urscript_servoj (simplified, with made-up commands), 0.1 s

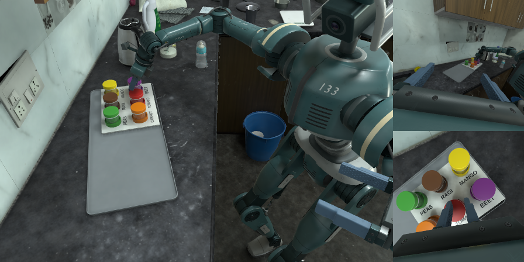R joints 81 83 -83 95 -112 71 52, 476 -551 956, 35 -27 -90, -60 -80 1, 28. L joints 19 48 42 118 -57 86 -30, 346 316 1240, 47 -88 -7, -88 -45 -16, 110. Torso joints 385. Base. Camera 682 512 1652, -30 -68 -67, -91 42 -1
right: servoj([1.4140, 1.4536, -1.4538, 1.6506, -1.9476, 1.2424, 0.9016])
right: rq_move(191)
left: servoj([0.3356, 0.8457, 0.7328, 2.0587, -0.9940, 1.4985, -0.5212])
left: rq_move(0)
set_torso([0.385])
set_base([0.000, 0.000, 0.0000])

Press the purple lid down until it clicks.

right: servoj([1.4033, 1.4802, -1.4387, 1.5645, -1.9362, 1.2247, 0.8604])
left: servoj([0.3345, 0.8443, 0.7338, 2.0597, -0.9946, 1.4988, -0.5216])
set_base([0.000, 0.000, -0.0003])
